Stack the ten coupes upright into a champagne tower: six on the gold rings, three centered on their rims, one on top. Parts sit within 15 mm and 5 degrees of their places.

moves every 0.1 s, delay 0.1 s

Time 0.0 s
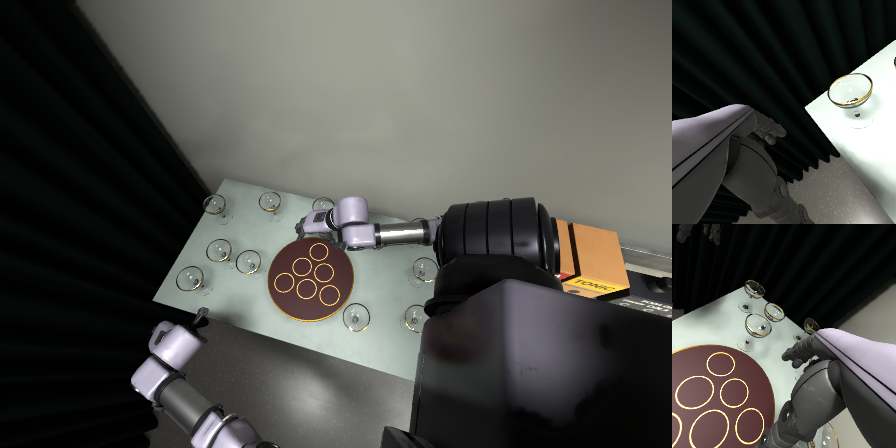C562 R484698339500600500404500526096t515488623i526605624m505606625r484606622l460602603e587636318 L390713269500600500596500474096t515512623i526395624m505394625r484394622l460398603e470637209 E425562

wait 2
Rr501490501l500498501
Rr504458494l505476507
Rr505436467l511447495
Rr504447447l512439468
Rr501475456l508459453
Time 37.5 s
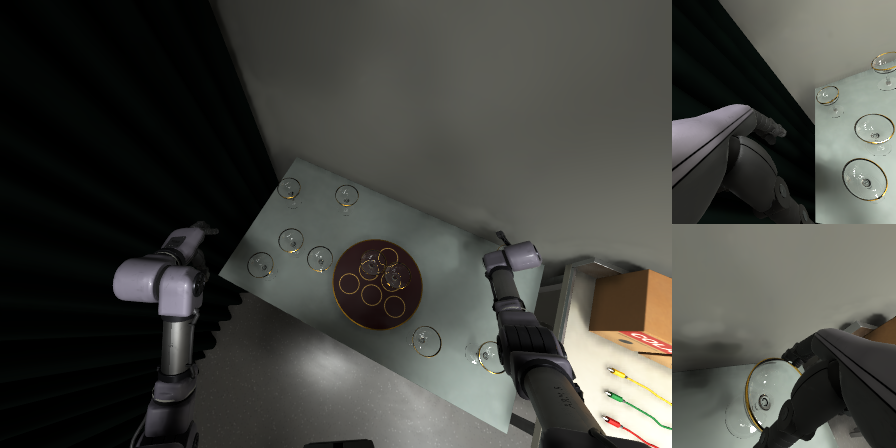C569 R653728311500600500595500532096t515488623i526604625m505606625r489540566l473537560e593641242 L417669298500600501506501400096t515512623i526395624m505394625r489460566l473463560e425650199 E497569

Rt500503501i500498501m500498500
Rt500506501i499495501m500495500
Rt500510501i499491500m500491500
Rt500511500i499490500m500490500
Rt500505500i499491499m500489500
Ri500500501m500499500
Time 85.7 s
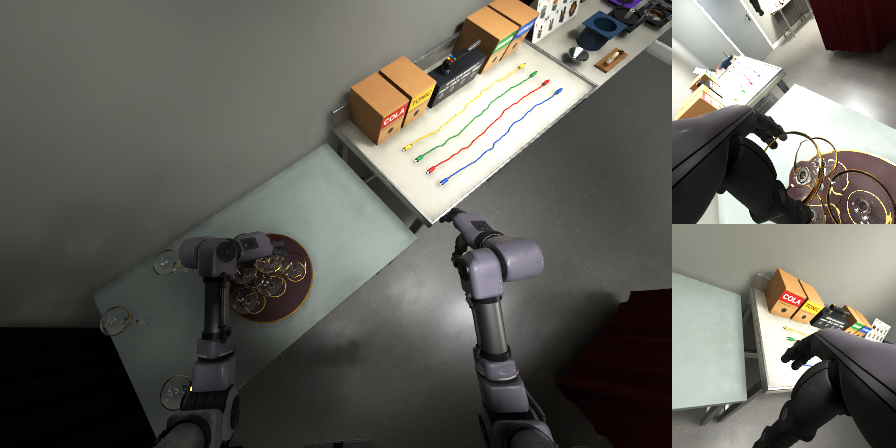C569 R575669305500600500495500600096t515492624i526602625m505603625r489540566l473538560e580650205 L447695297500600501410500456082t515498624i525401625m505403625r488457556l472460551e438653210 E497569

L500499500t500501500i500499500m500499500
L500497500m500499500
L500495500t500502500i500498500m500498500
L500490500t500507500i500498500m500495500r500501501l500501501
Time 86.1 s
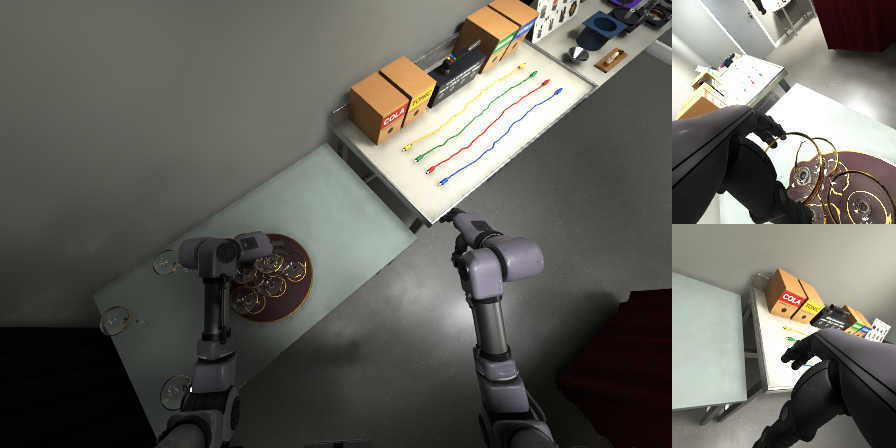C569 R579672302500600500496500600096t515492624i526602625m505603625r489540566l473538560e582653202 L451698296500600501411500455085t515500624i525400625m505401625r488457556l472460551e441656209 E497569

L500485500t500512499i500497500m500493500r500501505l500501504
L498480497500498500500r500503507l501502505
L495477493500495500500i500497500r500502507l500502505
L491480488500490500500r500501505l500501505
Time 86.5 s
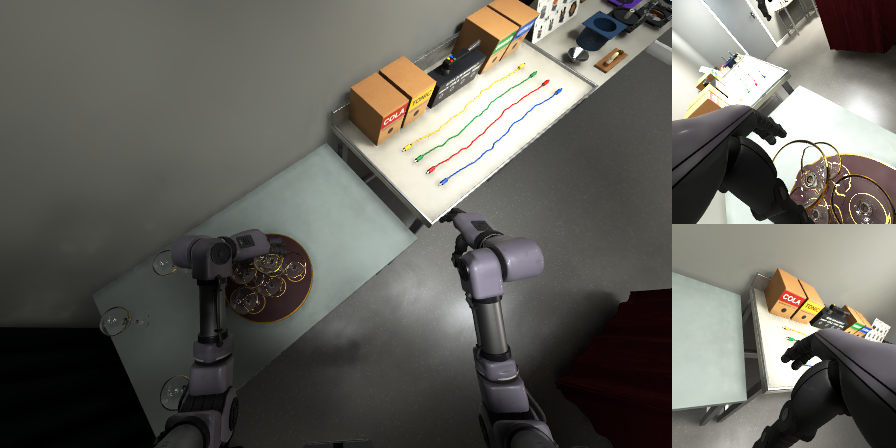C569 R575669305500600500495500600096t515492624i526602625m505603625r489540566l473538560e580650205 L446686296500600501413500451096t515512623i526396625m505394625r489460562l473462556e437653208 E497569

L488486484500486500500r500500503
L486492480500483500500r500500502
L485496479500482500500
L485499479500482500500
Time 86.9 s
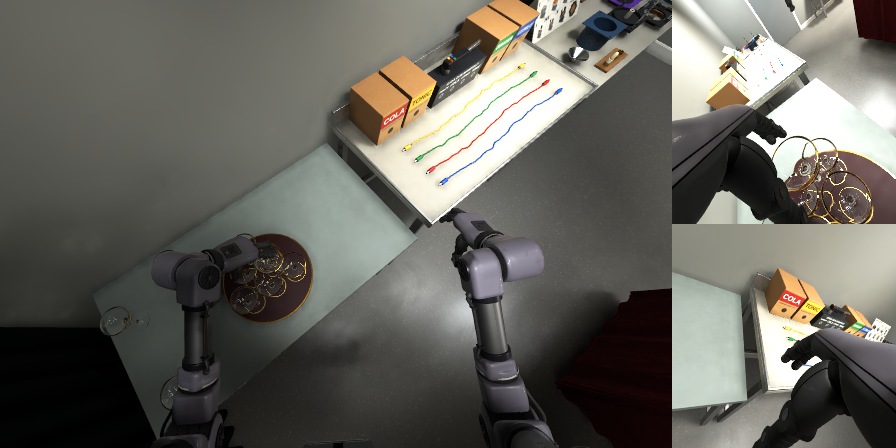C569 R575669305500600500494500600096t515492624i526602625m505603625r489540566l473538560e580650205 L441681289500600501425500434096t515512623i526396625m505394625r489460566l473462559e432652199 E497569

L485502479500483500500
L485503478500482500500
L485504479500482500500
L485505479500482500500
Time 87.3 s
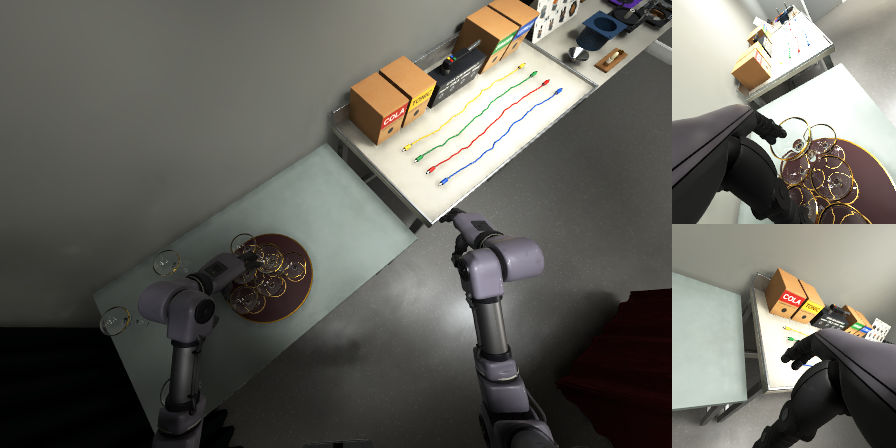C569 R575669305500600500494500600096t515492624i526602625m505603625r489540566l473538560e580650205 L434682279500600501446501416096t515512623i526396625m505394625r489460566l473462559e427649183 E497569

L485506479500483500500
L485507479500482500500
L485507479500482500500
L485507479500482500500
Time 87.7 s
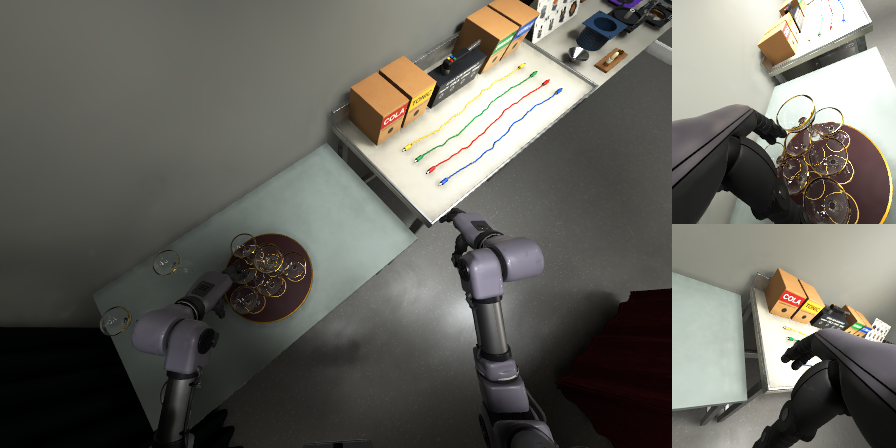C569 R575669305500600500495500600096t515492624i526602625m505603625r489540566l473538560e580650205 L427685270500600501471501404096t515512623i526396625m505394625r489460566l473462559e424643168 E497569

L484508478500482501500
L485508479500482501500
L485509479500482500500
L485510479500482500500
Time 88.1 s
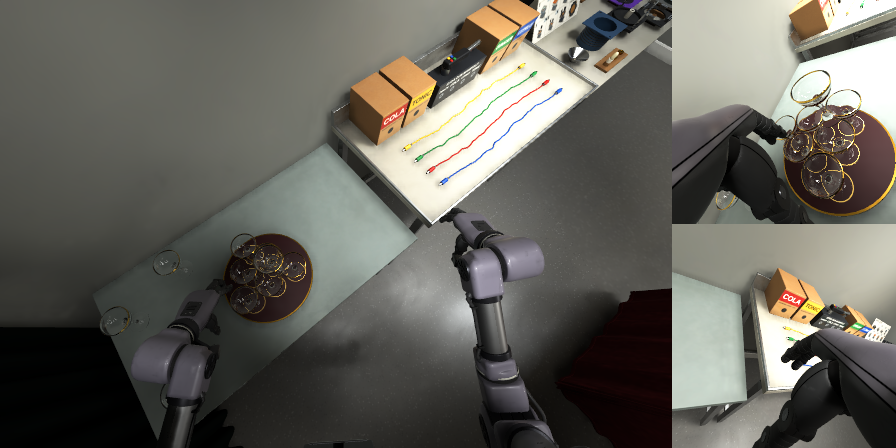C569 R579672302500600500496500600096t515492624i526602625m505603625r489540566l473538560e582653202 L424692260500600501498501400096t515512623i526396625m505394625r489460566l473462559e426641156 E497569

L485510479500482500500
L486510479500482500500
L485509479500482501500
L485510478500482501500
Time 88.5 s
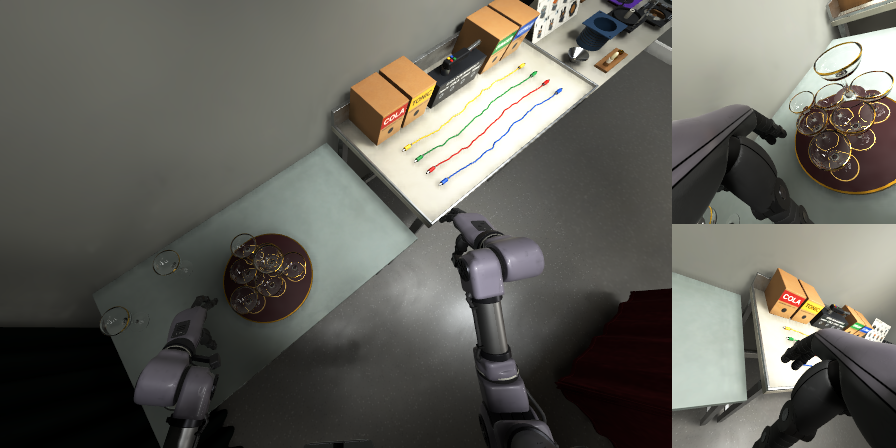C569 R579672302500600500496500600096t515492624i526602625m505603625r489540566l473538560e582653202 L417696251500600501525501403096t515512623i526396625m505394625r489460566l473462559e426635147 E497569

L485510479500482500500
L484511479500482500500
L484511479500482501500
L485511478500482500500
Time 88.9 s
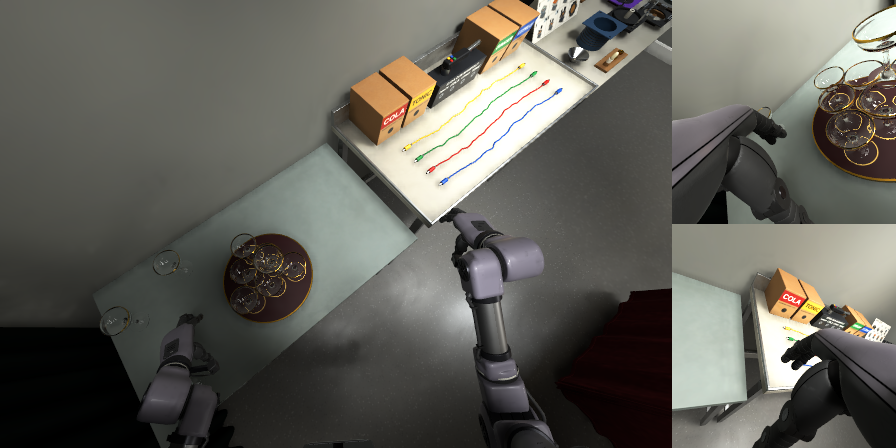C569 R575669305500600500495500600096t515492624i526602625m505603625r489540566l473538560e580650205 L407697242500600501552501414096t515512623i526396625m505394625r489460566l473462559e425626142 E497569

L485511479500482500500
L484511479500481500500
L485511480500482500500
L485512479500482500500
